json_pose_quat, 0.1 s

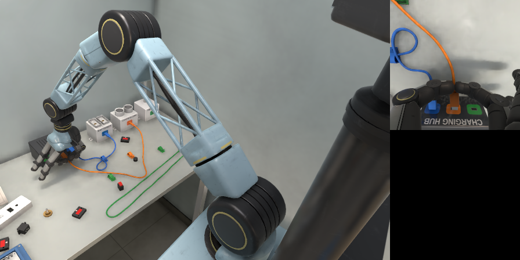R 820 4 47, 7 0 -100, 9 100 1, 0, tips 0 -13 158, 30 116 163, 0 9 160, -30 117 164. Base. Camera -37 425 879, 43 -69 -58, -79 -60 12
{"arm": {"position": [0.820, 0.004, 0.047], "rotation": [0.037, 0.043, 0.998, 0.004], "gripper": 0.000, "thumb": [0.000, -0.013, 0.158], "index": [0.030, 0.116, 0.163], "middle": [0.000, 0.009, 0.160], "ring": [-0.030, 0.117, 0.164]}, "base": [0.000, 0.000, 0.000]}

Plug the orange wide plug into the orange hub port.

{"arm": {"position": [0.821, 0.004, 0.046], "rotation": [0.040, 0.042, 0.998, 0.004], "thumb": [0.000, -0.010, 0.156], "index": [0.030, 0.116, 0.164], "middle": [0.000, 0.003, 0.157], "ring": [-0.030, 0.120, 0.161]}}
